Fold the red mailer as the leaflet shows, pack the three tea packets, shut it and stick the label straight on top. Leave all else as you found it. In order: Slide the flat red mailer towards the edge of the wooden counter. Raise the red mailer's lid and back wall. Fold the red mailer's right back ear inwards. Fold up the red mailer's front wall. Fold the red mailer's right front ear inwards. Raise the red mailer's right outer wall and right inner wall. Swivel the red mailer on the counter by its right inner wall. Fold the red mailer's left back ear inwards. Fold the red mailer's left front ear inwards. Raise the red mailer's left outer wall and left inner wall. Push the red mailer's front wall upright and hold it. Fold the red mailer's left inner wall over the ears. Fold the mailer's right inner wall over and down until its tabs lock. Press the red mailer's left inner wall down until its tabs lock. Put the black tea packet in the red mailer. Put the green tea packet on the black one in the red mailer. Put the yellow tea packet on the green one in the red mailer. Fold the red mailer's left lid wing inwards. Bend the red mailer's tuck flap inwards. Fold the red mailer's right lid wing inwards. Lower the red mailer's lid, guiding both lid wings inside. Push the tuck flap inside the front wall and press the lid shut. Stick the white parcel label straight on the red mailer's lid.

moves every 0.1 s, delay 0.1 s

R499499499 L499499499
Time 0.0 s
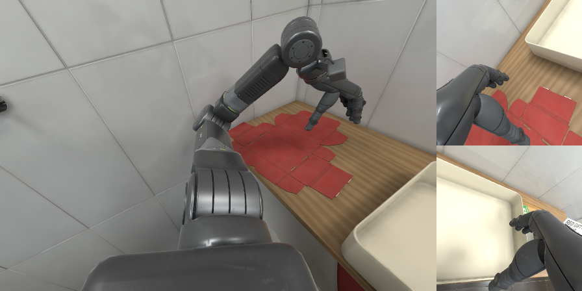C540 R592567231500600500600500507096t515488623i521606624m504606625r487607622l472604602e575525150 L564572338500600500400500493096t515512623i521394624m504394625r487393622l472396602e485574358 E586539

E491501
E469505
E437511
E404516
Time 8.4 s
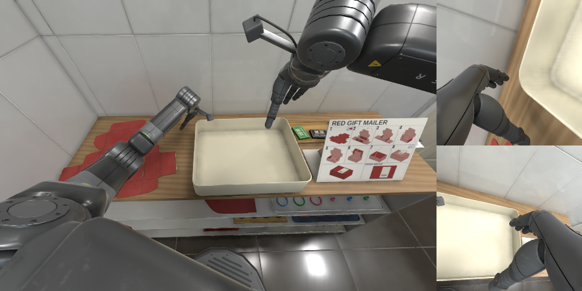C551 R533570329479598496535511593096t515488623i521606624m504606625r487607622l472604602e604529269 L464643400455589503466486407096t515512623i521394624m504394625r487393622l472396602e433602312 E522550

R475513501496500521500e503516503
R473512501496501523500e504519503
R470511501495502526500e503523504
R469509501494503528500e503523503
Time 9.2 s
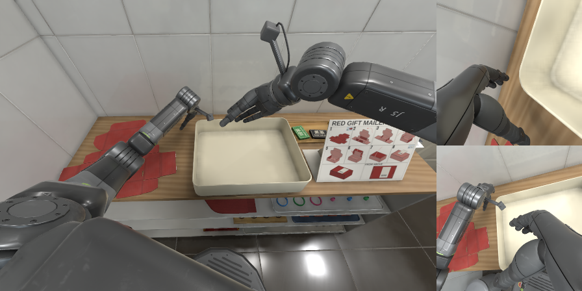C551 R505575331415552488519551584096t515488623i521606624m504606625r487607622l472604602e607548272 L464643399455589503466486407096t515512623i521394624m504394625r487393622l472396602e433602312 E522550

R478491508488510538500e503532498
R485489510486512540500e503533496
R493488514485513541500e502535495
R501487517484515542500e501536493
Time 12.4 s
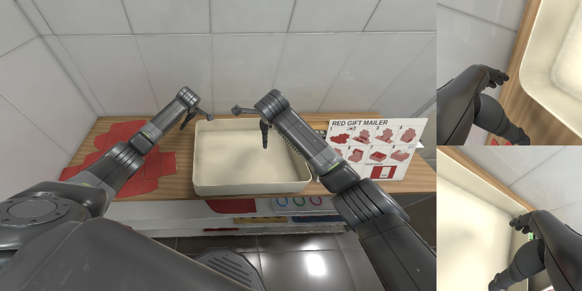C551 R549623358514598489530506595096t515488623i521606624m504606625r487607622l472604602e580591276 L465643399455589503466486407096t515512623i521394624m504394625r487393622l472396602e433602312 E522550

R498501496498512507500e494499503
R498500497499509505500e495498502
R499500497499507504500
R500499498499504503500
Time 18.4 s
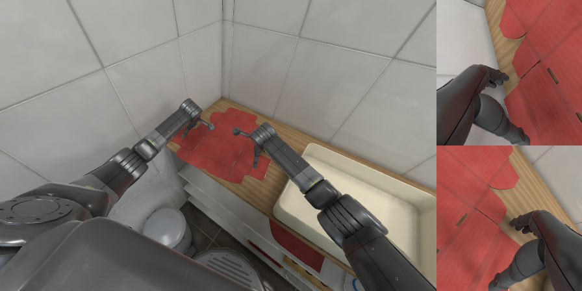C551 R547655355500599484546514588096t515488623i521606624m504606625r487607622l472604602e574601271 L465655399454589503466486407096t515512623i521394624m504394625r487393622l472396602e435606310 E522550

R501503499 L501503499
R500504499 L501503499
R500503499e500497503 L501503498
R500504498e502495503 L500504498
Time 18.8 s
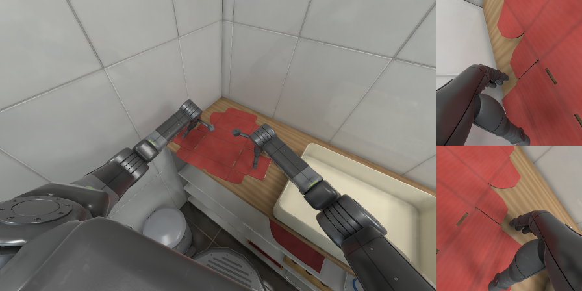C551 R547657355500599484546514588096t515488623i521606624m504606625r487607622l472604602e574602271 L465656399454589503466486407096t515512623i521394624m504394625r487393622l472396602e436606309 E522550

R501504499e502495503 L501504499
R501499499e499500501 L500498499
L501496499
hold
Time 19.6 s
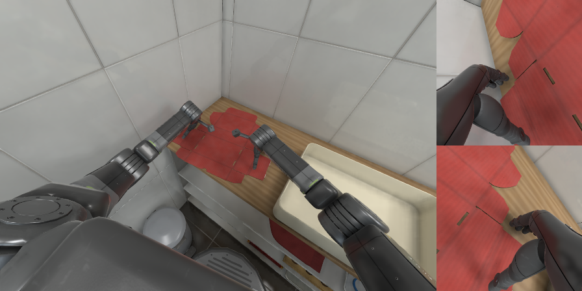C551 R547658355501599484546514588096t515488623i521606624m504606625r487607622l472604602e575601271 L465657399454589503466486407096t515512623i521394624m504394625r487393622l472396602e436607309 E522550

R501500498 L500500498
R501501498m500501500 L500501497500499500500
R501502497499500500500 L501502497
R501503497 L501503497
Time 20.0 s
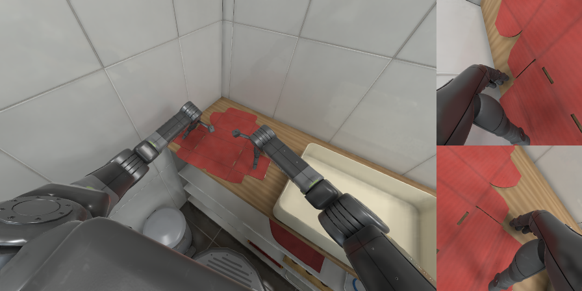C551 R547658355501599485546513588096t515488623i521606624m504606625r487607622l472604602e575601271 L465658398454589503467486407096t515512623i521394624m504394625r487393622l472396602e436607309 E522550

R499503496 L501504495
R496502495 L500504492499500500500
R493502493m500499501 L499503489
R490502490m501497501 L497502488499501500500i503503501
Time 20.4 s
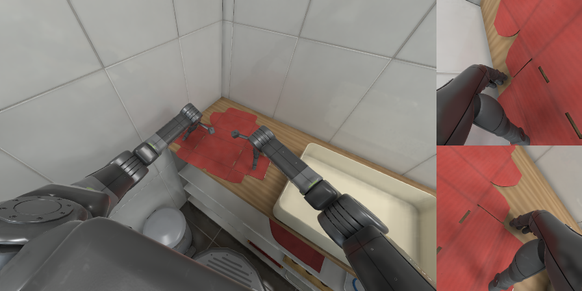C551 R546658354501599485546513588096t515488623i521606624m503610624r487607622l472604602e574602271 L465659397455589504467487406096t515512623i519391623m504394625r487393622l472396602e434608308 E522550

R488502484499502501500m501495502 L495502487499503500500i503504502
R486502477499504501500m502494502 L494502486498504501500i504506502
R485502472498505501500m501493502 L493502485498505501500i504507503
R484502469498506501500m501492501 L493502484498506501500i504508503
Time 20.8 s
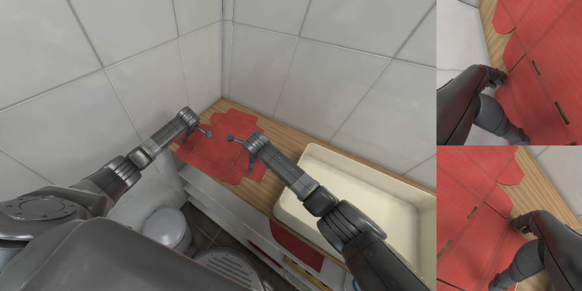C551 R541658348500599485549513586096t515488623i521606624m504610625r487607622l472604602e575604269 L464659393455589506463488408096t515512623i520390622m504394625r487393622l472396602e430609305 E522550

R483502467498506501500 L493503483498506501500i503509503
R483502467498506501500m500493501 L492503484498506501500
R483502468498506501500m500495501 L492503484498506501500i503509503
R483502470498506501500 L493503483498506501500i503509503
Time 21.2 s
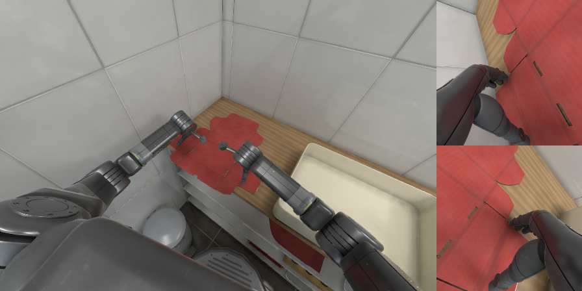C551 R534658335499599485558513581096t515488623i521606624m505606625r487607622l472604602e574611263 L460658387456589511454488412096t515512623i521392623m504394625r487393622l472396602e421610300 E522550

R485502473498505501500 L494503484497505501500
R487502477498504501500 L494503486497503501500i503509503
R490502483 L494503489498502501500
R493502487i500499500 L494503490i503509503
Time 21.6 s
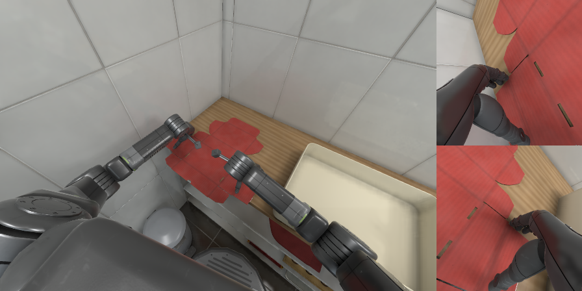C551 R529658327498599485562513577096t515488623i521606624m505606625r487607622l472604602e572614260 L459658383457589513450488414096t515512623i521394624m504394625r487393622l472396602e417610297 E522550

R495502492m499496502 L495504492
R498502495
hold
Li502508502
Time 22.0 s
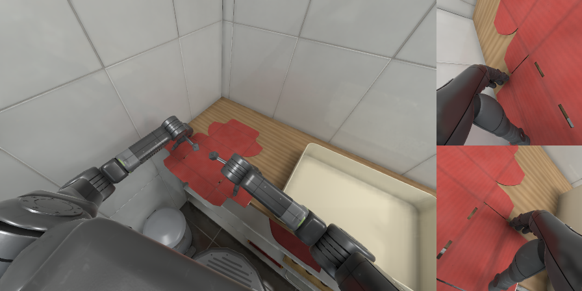C551 R527658324498599485562513577096t515488623i521605624m504607626r487607622l472604602e571615259 L457658381457589513449489415096t515512623i522394624m504394625r487393622l472396602e414610296 E522550

R500503498
R503495498m500495501 L501496497
R507483498 L505486497497501501500i502509502
R511476500501501504500m500499499 L514482487496503498500i501508502
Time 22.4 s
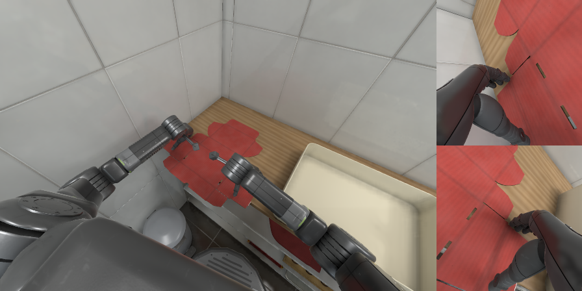C551 R528656324498599484562514577096t515488623i521605624m504603627r487607622l472604602e572615259 L458657380457589512449487415096t515512623i523400626m504394625r487393622l472396602e414609296 E522550

R513478501503502509500m500503499 L523485472495506494500i498496500
R514484500505502514500m500504499 L528493458494508492500i498494499
R514487500506502517500 L529496452493509491500i498492498
R513490501507502519500e523505479 L530497452493509490500i499495499
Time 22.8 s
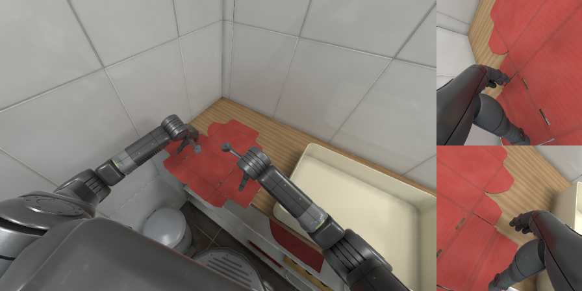C551 R533647325479597491561520577096t515488623i521605624m504606626r487607622l472604602e580616254 L469653365468594509439486422096t515512623i521397625m504394625r487393622l472396602e411610292 E522550

R513491502507502519500 L530498453493509490500
R513490502507503520500 L531499452492509490500
R513490502507503520500 L531499452492509490500
R512490502507502520500 L529499454493509491500
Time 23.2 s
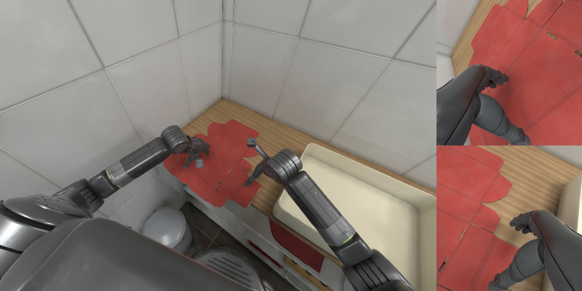C551 R536644326455589500557528577096t515488623i521605624m504606625r487607622l472604602e587618247 L481653348481598503428488431096t515512623i521396625m504394625r487393622l472396602e409611287 E522550

R511490503507502519500 L527501458494508491500
R510489504507503519500 L521504466496506492500
R510488504507503519500 L515509476498504493500
R509488505506502519500 L508513487500502494500
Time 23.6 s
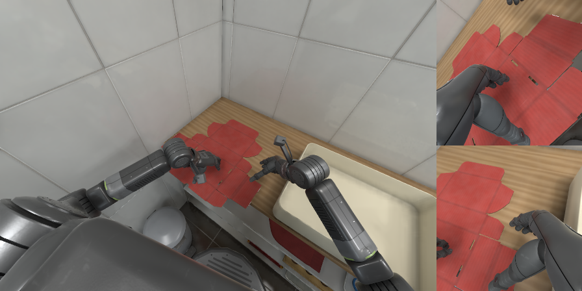C551 R540638329430571512550537579096t515488623i521605624m504606625r487607622l472604602e592621235 L492655331494600497420494440096t515512623i521396625m504394625r487393622l472396602e408615280 E522550

R508489506506502518500 L503517494502501495500
R507488506506502517500 L500514498505501495500
R508488506506502517500 L498508498508500493500
R508489508505502516500 L497505497510500492500
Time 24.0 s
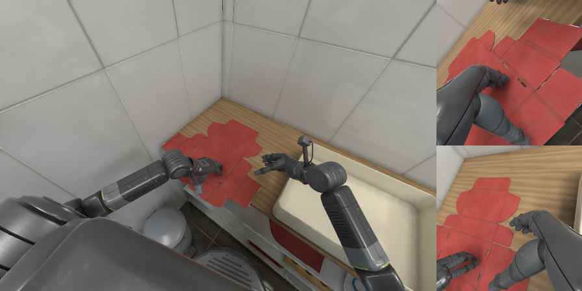C551 R543633332415549519542542581096t515488623i521605624m504606625r487607622l472604602e593623229 L493660329503600504419505441096t515512623i521396625m504394625r487393622l472396602e405615274 E522550

R506491511504502515500 L498504497510500492500
R504495514503502512500 L498504498510500492500
R502499517503501508500 L498504498511500492500
R500504521502501505500 L498504498511500492500
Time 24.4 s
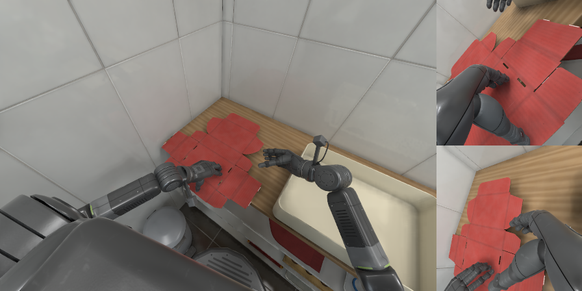C551 R544630337409534522537544582096t515488623i521605624m504606625r487607622l472604602e592623229 L492661329513598517421521443096t515512623i521396625m504393625r487393622l472396602e401615267 E522550

R500509525500501503500 L499504498511500492500
R499513526 L499505498510500491500
R499515526500500501500 L499505498510500491500
R500513520 L499505498510500492500
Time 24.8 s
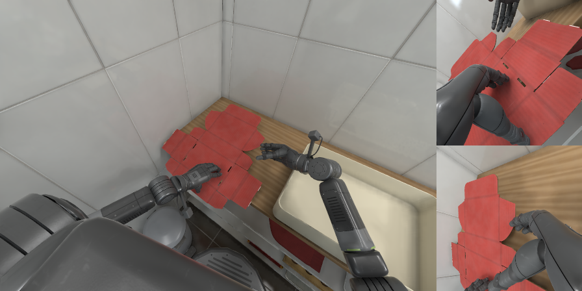C551 R544635349407529523535545582096t515488623i521605624m504606625r487607622l472604602e587622239 L492663329527590533425541448096t515512623i521396625m504393625r487393622l472396602e399615255 E522550

R502509510500501501500i500501500 L499504499511500492500
R502505502500501501500 L500503500509500494500
hold
hold
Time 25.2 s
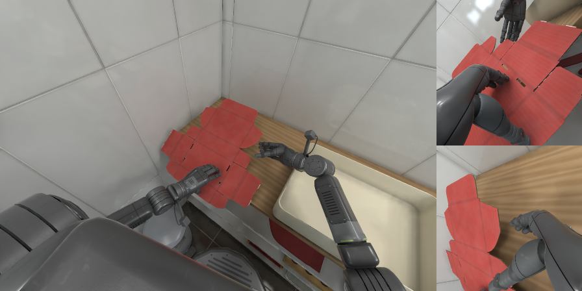C551 R544637351407528524535545582096t515488623i521606624m504606625r487607622l472604602e586622241 L492664329534584543429553454096t515513623i521396625m504393625r487393622l472396602e400616250 E522550

hold
R501500500
hold
R501501500
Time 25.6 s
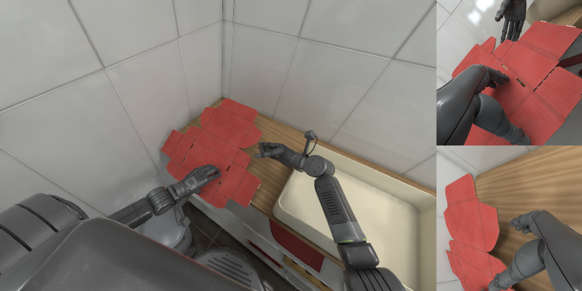C551 R544637351407528524535545582096t515488623i521606624m504606625r487607622l472604602e586622241 L492664329534584543429553454096t515513623i521396625m504394625r487393622l472396602e400616250 E522550

R501501501
Lt500499500
hold
hold
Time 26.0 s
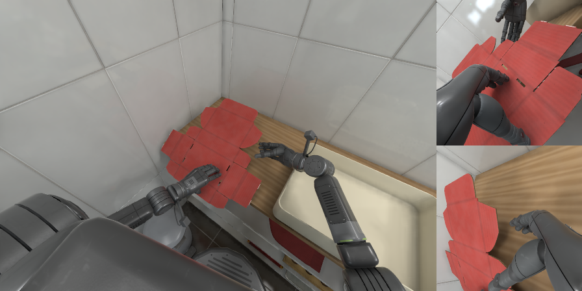C551 R544638351407528524535546582096t515488623i521606624m504606625r487607622l472604602e586622241 L492664329534584543429553454096t515513623i521396625m504393625r487393622l472396602e400616250 E522550

hold
hold
Lt500498501
hold
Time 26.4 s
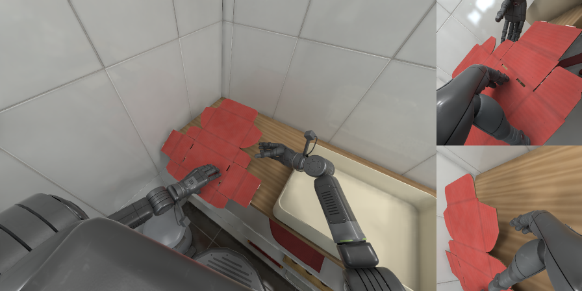C551 R544638351407528524535545582096t515488623i521606624m504606625r487607622l472604602e586622241 L492664329534584543429553454096t515513623i521396625m504393625r487393622l472396602e400616250 E522550

hold
hold
R492502508500499502500e499496509
R483505517501498503500e498492518
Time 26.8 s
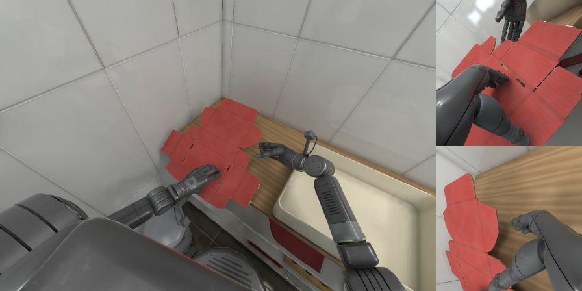C551 R543638352407527523534546582096t515488623i521606624m504606625r487607622l472604602e585621242 L492664329534584543429553454096t515512623i521396625m504394625r487393622l472396602e400616250 E522550

R478506522501498504500e491492523 L500500500
R479507521501498504500e484494522
R478506521501498504500e479494522
R480506519501499504500e480493521 L501499500499499500500
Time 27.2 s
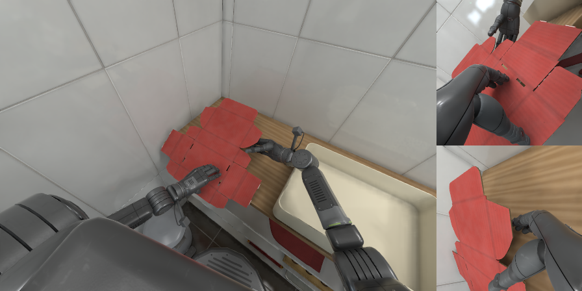C551 R533641361404521520528546584096t515488623i521606624m504606625r487607622l472604602e580618252 L492664328534584543429553454096t515512623i521396625m504393625r487393622l472396602e400616249 E522550

R488502512 L502498499494498504500
R496499503501500500500 L502496499489496509500t499500500
R500497498 L503495500485496512500
R501497497502500500500 L503495500484497512500
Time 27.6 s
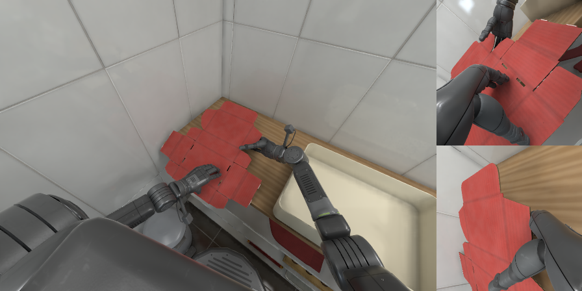C551 R530641364404519520527546585096t515488623i521606624m504606625r487607622l472604602e577617255 L492663328525590535427542446096t514511623i521396625m504392625r487393622l472396602e402617250 E522550

R500497497502500500500 L503495502484499511500t501500500m500502501
R498494496502500498500 L503495503484500512500
R492485489505499495500i500499500 L503496503483500512500t501501500
R486476480508499492500 L503499503483500512500
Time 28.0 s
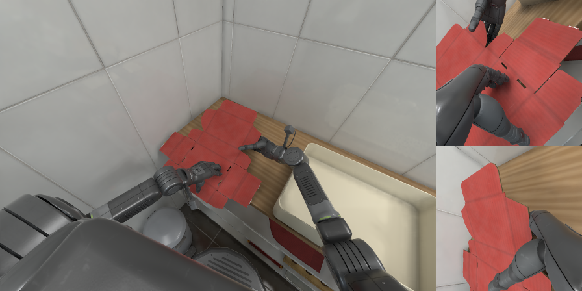C551 R529639363404521520528543586096t515488623i521606624m504606625r487607622l472604602e577618254 L493660328510598515423517438096t515511623i521396625m504394625r487393622l472396602e404618261 E522550

R480473471510499490500 L503504503485500513500
R477475467510499489500e508511475 L502510502487500512500
R474480464511499489500e507510475 L500511500491500509500
R472487462511499488500e498513473 L499509499
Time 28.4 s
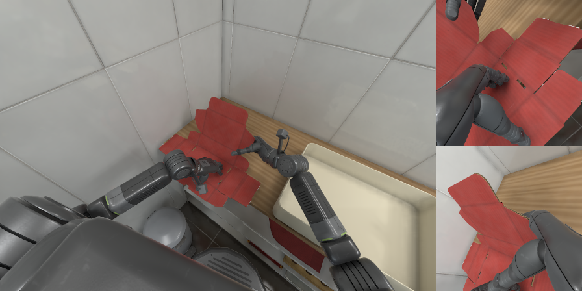C551 R520629350408532523532526591096t515488623i521606624m504606625r487607622l472604602e580622244 L493659329497600499423497437096t515512623i521396625m504395624r487393622l472396602e409619274 E522550

R470495460510499488500 Lm500499502
R470502460510499488500
R471509461510499488500i501498500 L499510498496500503500
R474513465510499489500i500500501 L499510499
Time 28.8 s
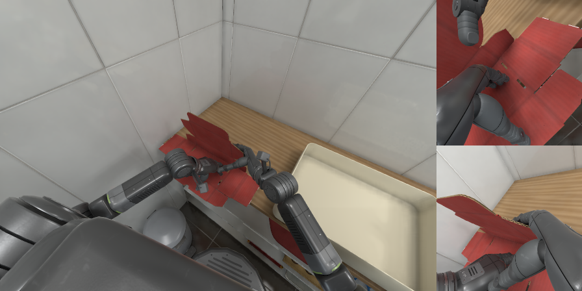C551 R508629334415544528534506594096t515488623i521605624m504607625r487608621l472605602e576629232 L493659329496600498422496437096t515512623i521396625m504394625r487393622l472396602e410619275 E522550

R484510479506500493500i500501500 Lm500500502
R497504495501500498500i500501500r500498501
R515494514495500504500r500497501
R530489528491500509500 Lm500500502
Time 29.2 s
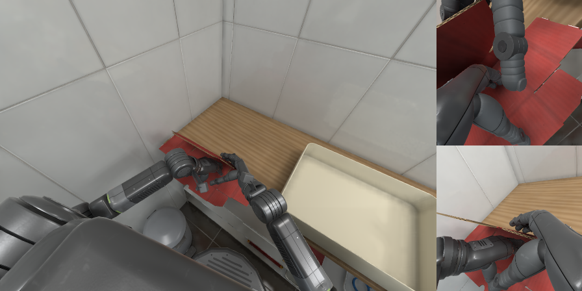C551 R504631328418548530534499594096t515488623i521605624m504606625r488608621l472605602e572632224 L493659330497600498423496437096t515512623i521396625m504393625r487393622l472396602e411619275 E522550

R538489534489501512500
R541494533489501512500r500498500 Lm499500502
R542501530489501511500r500499500e530482522
R542506527490502510500r500501500e527483518
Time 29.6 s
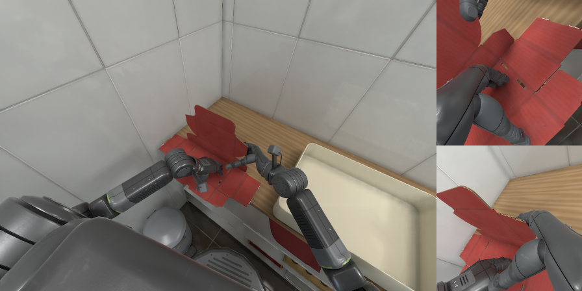C551 R520628341411538524533519592096t515488623i521606624m504606625r488605622l472605602e584625236 L493659329497600498422497437096t515512623i521396625m504395625r487393622l472396602e410619275 E522550

R543509521490503509500
R542511513491503508500 Lm500498502
R539509496493502504500
R534505482495501501500
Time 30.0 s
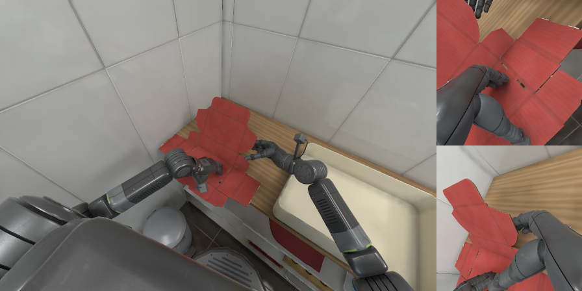C551 R537632345408531523534534588096t515488623i521606624m504606625r487607622l472605602e593620237 L493659329497600499422497437096t515512623i521396625m504395626r487393622l472396602e410619275 E522550

R521502483
hold
Lm500497500
R500500503
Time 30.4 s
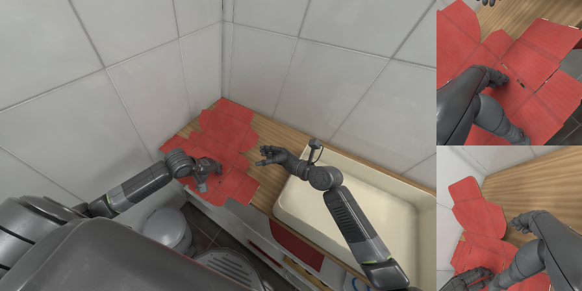C551 R542632341408532523534536587096t515488623i521606624m504606625r487607622l472605602e597620233 L493659330497600499423497437096t515512623i521396625m504394626r487393622l472396602e410619275 E522550

hold
hold
R501500502
R501501503
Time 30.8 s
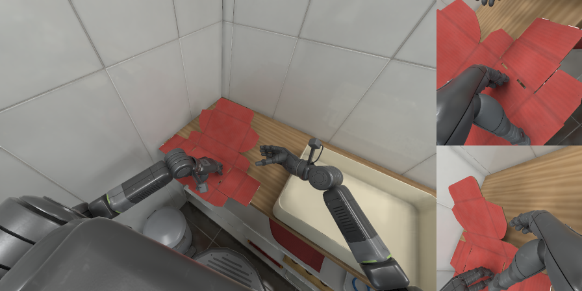C551 R542632341408532523534536587096t515488623i521606624m504606625r487607622l472605602e597620233 L493659329497600498422497437096t515512623i521396625m504394625r487393622l472396602e410619275 E522550

hold
hold
hold
R503501501500500493500t500505502i500490502m500494500r500494500l500496502 L496501500496501504500m500497500
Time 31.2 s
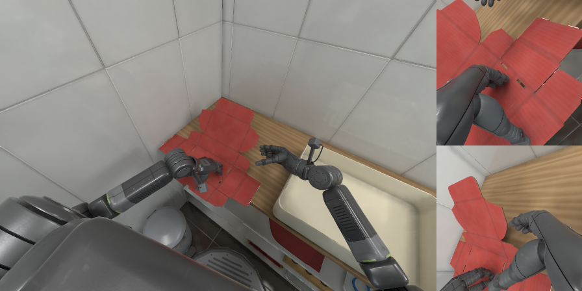C551 R542632341408532523534536587096t515488623i521606624m504606625r487607622l472605602e597620233 L493659329497600498423497437096t515512623i521396625m504394625r487393622l472396602e410619275 E522550

R505503501500500486500t500511502i500484502m500489500r500489500l500492504 L492493503496504503500
R506503501500500482500t500512501i500485501m500488500r500489500l500492504 L490491511497511502500
R505504499499500482500t500512500i500489500m500488500r500489500 L489493516499519500500m500502500
R505504498500500482500i500497500m500488500r500489500l501495502 L489497519499524499500
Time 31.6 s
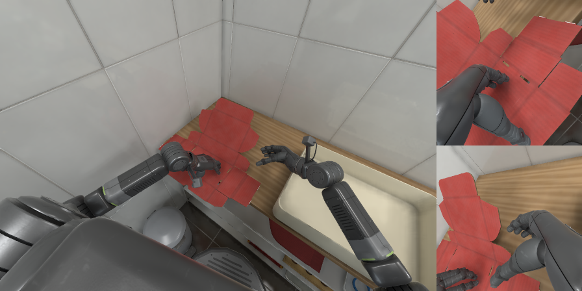C551 R545635341418552523541528587076t515500626i521589626m504594625r488595622l472596606e598618234 L489656332494600496414493450096t515512623i521396625m504391625r487393622l472396602e406613280 E522550

R506505498500500482500i500496500m500495500r500490500l501491503 L489498521500525498500m500502500
R507505498500500482500t500502498m500495500r500496500 L490498521500526498500
R507505498500500482500t500502500r500498500 L490499521500527498500m500501500
R506506497500500483500t500505500r500499500 L490498521500526498500
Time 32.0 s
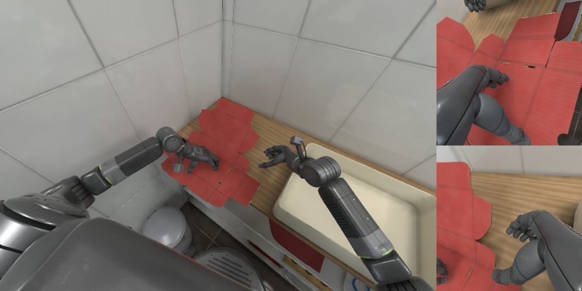C551 R548638340434572523547516587065t515505624i521585626m504586625r488586622l473588609e599617236 L484656341496600498401495485096t515512623i521396625m504393625r487393622l472396602e405606290 E522550

R507506497500500483500t500507500i500497500l500499500 L489498520500527498500
R506506497500500483500t500501500i500499500 L490498520500527498500
R504508498500500484500t500503500i500498500m500498500 L490499520500527498500
R494516498500500488500t500499500i500501500m500499500e492503505 L490499521501527498500
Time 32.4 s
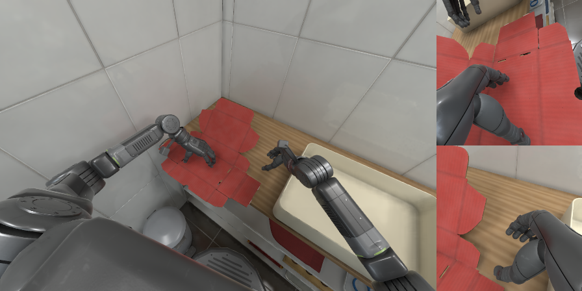C551 R551641339454586523550504587060t515509625i521583626m504585625r488585622l473587609e598617238 L480656350498600499403499524096t515512623i521396625m504393625r487393622l472396602e411604300 E522550

R483523499500500493500e486507504 L490499521501526498500
R474525502500500497500e478510506 L491501519500522499500
R470521506e474510509 L492503518500518499500
R468515510e473507513 L494508515501511499500
